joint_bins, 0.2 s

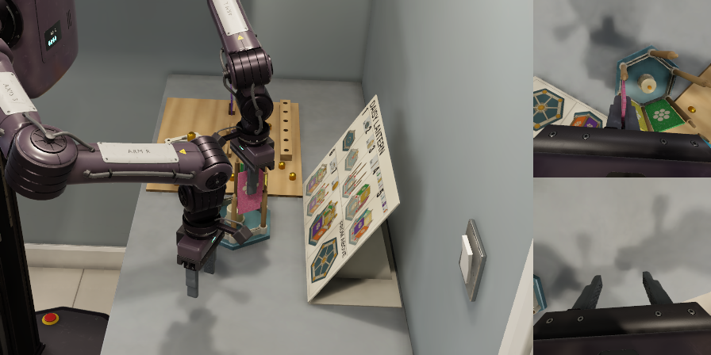R joints 66 45 -87 86 -74 -16 140, 481 -232 95, -1 0 -100, -19 -98 0, 64. L joints 91 6 -117 70 -65 10 17, 525 20 147, -1 0 -100, -64 77 1, 2. Torso joints 849. Base. Camera 768 -1345 1123, -12 82 -57, 98 18 4

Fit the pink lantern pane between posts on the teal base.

128 128 128 128 128 128 128 147 118 124 123 118 135 124 124 1 128 128 128 128
